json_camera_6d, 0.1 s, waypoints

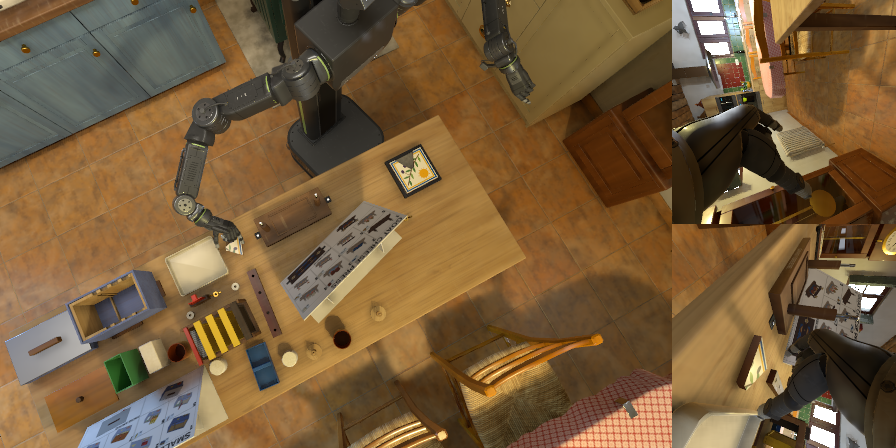R -365 66 1309, 13 85 51, 99 -17 3, 51, tips 12 -4 104, 12 83 105, 5 36 62, -9 34 56, -18 33 50. L 654 -462 1313, 76 0 65, -14 -98 17, 54, tips 12 7 104, 12 -85 105, 5 -36 62, -8 -34 55, -18 -33 50. Base. Camera 2203, 0 -17 -98
{"right": {"position": [-0.365, 0.066, 1.309], "rotation": [-0.110, -0.494, 0.862, 0.985, -0.168, 0.030], "gripper": 0.051, "thumb": [0.012, -0.004, 0.104], "index": [0.012, 0.083, 0.105], "middle": [0.005, 0.036, 0.062], "ring": [-0.009, 0.034, 0.056], "little": [-0.018, 0.033, 0.050]}, "left": {"position": [0.654, -0.462, 1.313], "rotation": [-0.637, 0.221, 0.739, -0.142, -0.975, 0.170], "gripper": 0.054, "thumb": [0.012, 0.007, 0.104], "index": [0.012, -0.085, 0.105], "middle": [0.005, -0.036, 0.062], "ring": [-0.008, -0.034, 0.055], "little": [-0.018, -0.033, 0.050]}, "base": [0.000, 0.000, 0.000]}

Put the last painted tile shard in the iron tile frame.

{"right": {"position": [-0.365, 0.066, 1.309], "rotation": [-0.114, -0.496, 0.861, 0.985, -0.168, 0.033], "gripper": 0.051, "thumb": [0.012, -0.003, 0.104], "index": [0.013, 0.083, 0.105], "middle": [0.006, 0.037, 0.062], "ring": [-0.009, 0.034, 0.055], "little": [-0.017, 0.033, 0.050]}, "left": {"position": [0.654, -0.463, 1.313], "rotation": [-0.634, 0.225, 0.740, -0.146, -0.974, 0.172], "gripper": 0.054, "thumb": [0.013, 0.006, 0.104], "index": [0.012, -0.084, 0.105], "middle": [0.005, -0.036, 0.062], "ring": [-0.008, -0.034, 0.055], "little": [-0.018, -0.033, 0.050]}, "base": [0.000, 0.000, 0.000]}
